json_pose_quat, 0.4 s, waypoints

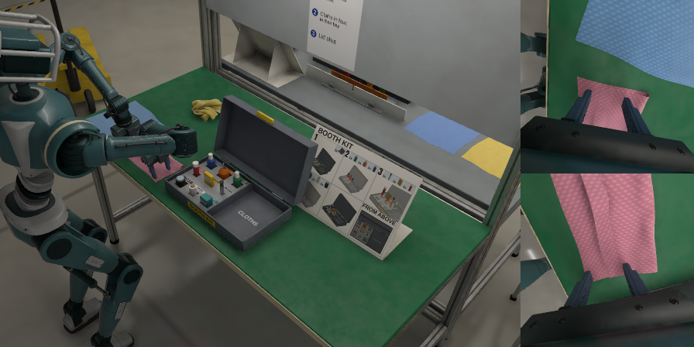R 386 -116 823, 11 1 -99, 99 -1 11, 55. L 397 102 822, 11 1 -99, 99 2 11, 55. Base. Camera -400 -1443 2094, 54 54 -65, 71 -70 1
{"right": {"position": [0.386, -0.116, 0.823], "rotation": [0.035, 0.711, 0.701, 0.040], "gripper": 0.055}, "left": {"position": [0.397, 0.102, 0.822], "rotation": [0.037, 0.697, 0.714, 0.044], "gripper": 0.055}, "base": [0.000, 0.000, 0.000]}

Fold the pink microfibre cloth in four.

{"right": {"position": [0.329, -0.116, 0.830], "rotation": [-0.006, 0.712, 0.702, 0.000], "gripper": 0.066}, "left": {"position": [0.340, 0.101, 0.828], "rotation": [-0.001, 0.699, 0.715, 0.004], "gripper": 0.066}, "base": [0.000, 0.000, -0.001]}
